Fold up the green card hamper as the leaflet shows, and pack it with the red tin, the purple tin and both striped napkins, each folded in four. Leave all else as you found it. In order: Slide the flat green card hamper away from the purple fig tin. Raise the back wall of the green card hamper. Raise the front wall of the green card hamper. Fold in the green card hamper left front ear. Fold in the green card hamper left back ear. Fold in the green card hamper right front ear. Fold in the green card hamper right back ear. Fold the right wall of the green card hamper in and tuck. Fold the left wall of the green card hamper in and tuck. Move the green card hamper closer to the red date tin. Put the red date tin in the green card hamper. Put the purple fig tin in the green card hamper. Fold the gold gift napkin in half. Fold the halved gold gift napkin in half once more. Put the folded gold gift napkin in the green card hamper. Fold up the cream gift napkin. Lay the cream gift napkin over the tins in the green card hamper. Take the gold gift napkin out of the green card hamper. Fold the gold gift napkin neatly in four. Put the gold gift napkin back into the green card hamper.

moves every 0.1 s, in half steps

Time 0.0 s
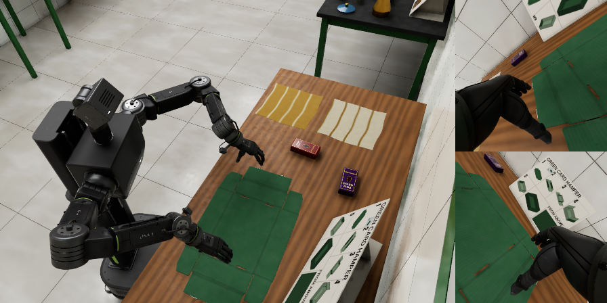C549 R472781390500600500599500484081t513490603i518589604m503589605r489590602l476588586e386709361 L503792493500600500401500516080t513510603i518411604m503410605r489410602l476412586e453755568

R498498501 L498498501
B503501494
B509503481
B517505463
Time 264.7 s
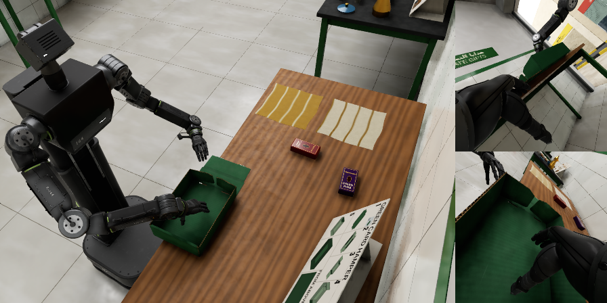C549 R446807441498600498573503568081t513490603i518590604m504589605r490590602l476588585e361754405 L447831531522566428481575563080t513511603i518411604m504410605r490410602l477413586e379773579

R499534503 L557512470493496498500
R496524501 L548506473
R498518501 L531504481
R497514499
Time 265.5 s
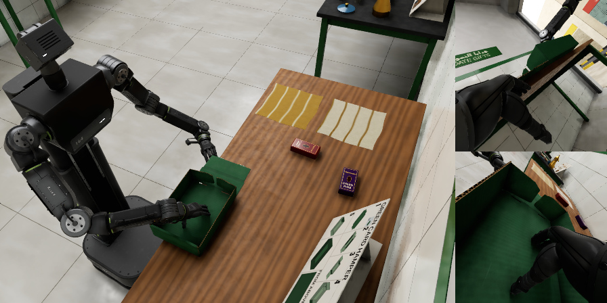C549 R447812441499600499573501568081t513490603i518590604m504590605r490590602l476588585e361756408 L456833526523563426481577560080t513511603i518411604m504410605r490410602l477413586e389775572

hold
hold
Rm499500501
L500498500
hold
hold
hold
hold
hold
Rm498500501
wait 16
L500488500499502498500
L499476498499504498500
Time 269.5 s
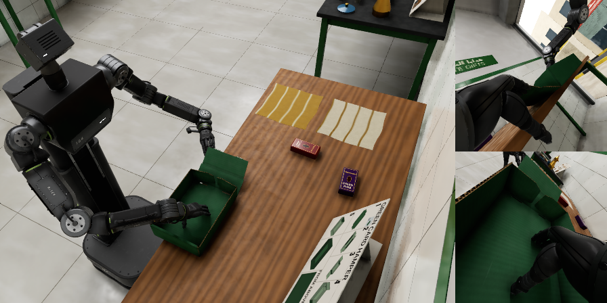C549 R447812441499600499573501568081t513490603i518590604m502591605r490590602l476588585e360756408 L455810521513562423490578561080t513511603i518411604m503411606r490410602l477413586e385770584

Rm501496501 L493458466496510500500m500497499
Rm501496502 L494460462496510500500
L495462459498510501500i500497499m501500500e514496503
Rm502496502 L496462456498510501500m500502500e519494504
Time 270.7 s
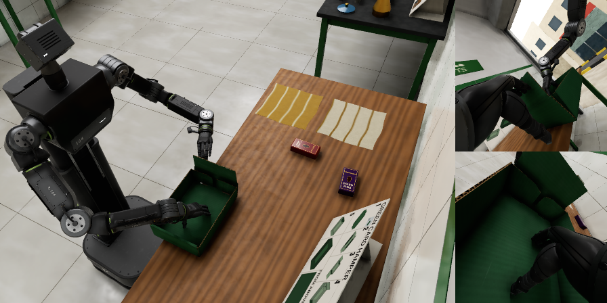C549 R447812441500600499573501568081t513490603i518590604m504590605r490590602l476588585e360756408 L453794501500566425500575566080t513511603i517411604m503410605r490410602l477413586e394767584

L493486447521512498500
L493488447523512500500i501497499
L492492452527512498500
Rm501495502 L492498456527510498500i501499500e556474500
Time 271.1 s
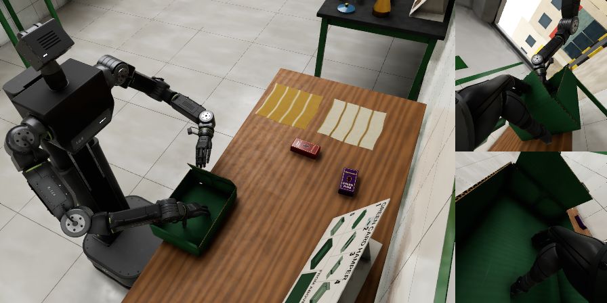C549 R447812441500600499573501568081t513490603i518590604m504588605r490590602l476588585e360756408 L452793493495574433505567574080t513511603i518408603m503410605r490410602l477413586e401765584

Rm501496502 L494500462526510496500
R496506500 L494502468523508498500i501500500
Rm501498501 Li500501500
hold
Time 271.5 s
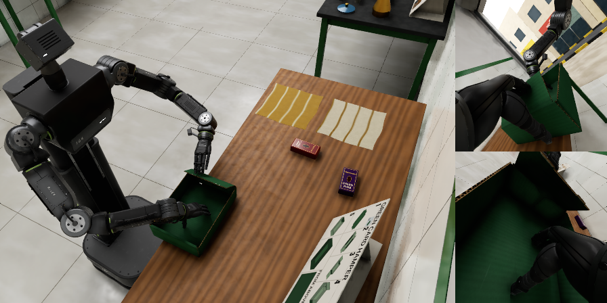C549 R447812441500600499573501568081t513490603i518590604m504588606r490590602l476588585e360756407 L452793488493582443510557581080t513511603i518409604m503411605r490410602l477413586e408761583

Rm500498501 L498500494504502499500i500501500
Rm500499501 Lm501500501
Li499501501
hold
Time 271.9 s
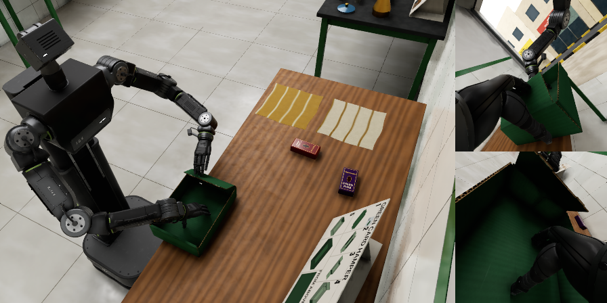C549 R447812441500600499573501568081t513490603i518590604m504588606r490590602l476588585e360756407 L452793488493583444511556582080t513511603i518410604m503411605r490410602l477413586e409761583

Rm500500501
Lm500499500
hold
Rm500501500
Li500501500
hold
Rm500501500
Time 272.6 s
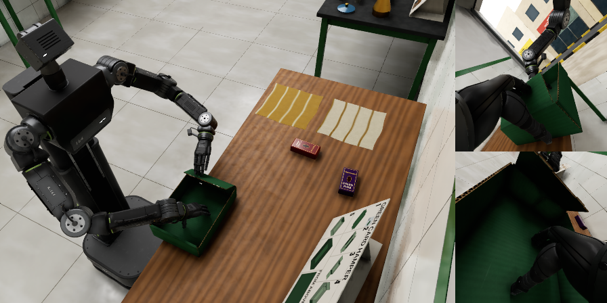C549 R447812441500600499573501568081t513490603i518590604m504588605r490590602l476588585e360756407 L452793488493583444511556582080t513511603i517411604m503411605r490410602l477413586e409761583

Rm500502500
hold
Li501500500m501498500
hold
Li501502500
Rm499502501 Li500503501
Rm499503501 Li500504501
Li500505501
Li500506501m500499499
Li500507502
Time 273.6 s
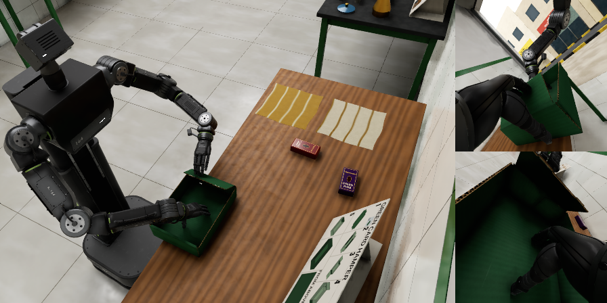C549 R447812441500600499573501568081t513490603i518590604m503589606r490590602l476588585e360756407 L452793488493583444511556582080t513511603i518414604m504409605r490410602l477413586e409761583

Li500508502m500501500
Rm500503500 Li500508502
Li500508502
Li500508502
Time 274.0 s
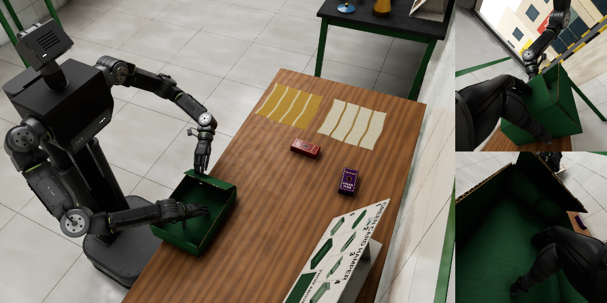C549 R447812441500600499573501568081t513490603i518590604m504589606r490590602l476588585e360756407 L452793488493583444511556582080t513511603i518417606m504410605r490410602l477413586e409761583

Rm499504499
hold
hold
L500498494506502498500t500496501i500506501m499504500r500504500l500503502
L502496489510506498500t500491501i500507499m499510500r500509500l500508504
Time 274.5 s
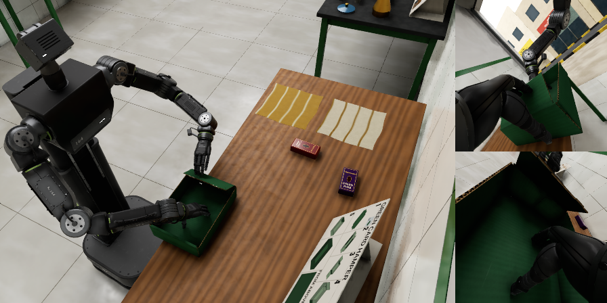C549 R447812441500600499573501568081t513490603i518590604m503589605r490590602l476588585e360756407 L452793487493583445511556582080t513510603i517420606m504411605r490411602l477414587e409761583

L505494485514510497500t500489501i500508499m500512500r500512500l500510505
L506494483516510498500t500487500i500507499m500512500r500512500l500510504
L505494481516510496500t500488500i500504500m500511500r500511500
L504496481516510496500t500495500i500505500m500505500r500505500l500505501
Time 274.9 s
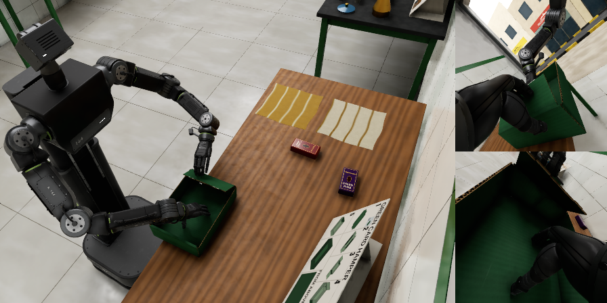C549 R447812441500600499573501568081t513490603i518590604m503589605r490590602l476588585e360756408 L452792485491587451516549585055t513495604i518427605m503426605r490426602l477425592e414759581

L504500483522510496500i500501500r500504500
L503506486528512494500t500490500i500505500m500502500
Rm500504500 L504512488531512492500t501477497i499511499m500505499
Rm500504501 L504514488533512492500t502467492i499517498m500509499
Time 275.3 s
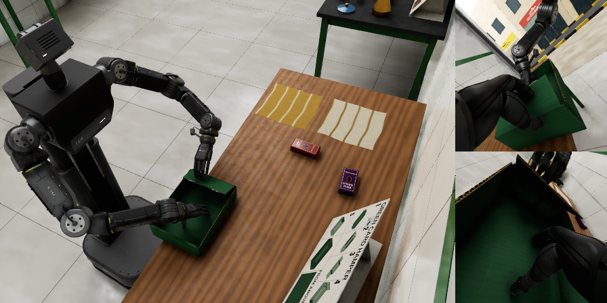C549 R447812441500600499573501568081t513490603i518590604m503590605r490590602l476588585e360756408 L453793483491593463523538590040t513483604i518431605m503430605r490430602l477428592e420757578

L504518488537512490500t500507500i500499500m500501500
L502518489539512489500t499517502
L502520489534510489500t498522502i501489501m500496501
L502522493527506492500t497524502i500491501
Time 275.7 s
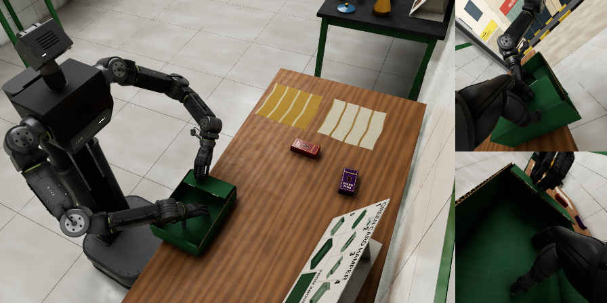C549 R446812441500600499573501568081t513490603i518590604m503590606r490590602l476588585e360756408 L453794482494598483530518594031t515476602i518432605m503432605r490430602l477428592e426754572

L501526497521504492500t496525501i500494500
L503528501515504494500t495526501i500499500
L501530502t495524500i500503500m500497501
Rm500502499 L500524500504502499500t498507500i500499500m500498501
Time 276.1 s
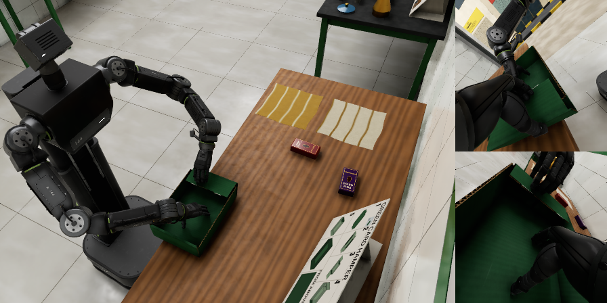C549 R446812441500600499573501568081t513490603i518590604m503590606r490590602l476588585e360756408 L454796482498600492533508594059t512502604i518428606m504432604r490430602l477428592e428754570

Rm500503499 Lt501484500i500503500m500501501
Lt502479500i500503500
Lt502482500i500504500m500502501
Lt501484499i500504500m500504501r500504500l500504500
